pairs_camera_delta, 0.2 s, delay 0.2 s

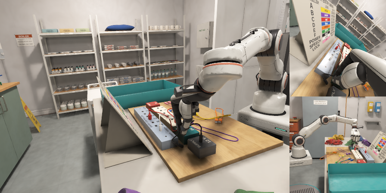R 140 122 592, 5 93 37, -33 -33 89, 0, tips 22 55 177, 24 71 178, 9 63 90, -14 59 81, -31 59 73. Base. Camera 388, -6 -96 -29

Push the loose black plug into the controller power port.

position x=+1 y=-14 z=-6 rotation rx=-0.2 ry=-1.0 rz=+0.6 thumb thumb_x=+0 thumb_y=+16 thumb_z=-5 index index_x=+2 index_y=-15 index_z=-5 middle middle_x=+0 middle_y=+1 middle_z=-1 ring ring_x=+0 ring_y=+2 ring_z=-2 little little_x=+1 little_y=+0 little_z=+0 | base forward=+0 left=+0 turn_left=+0.0
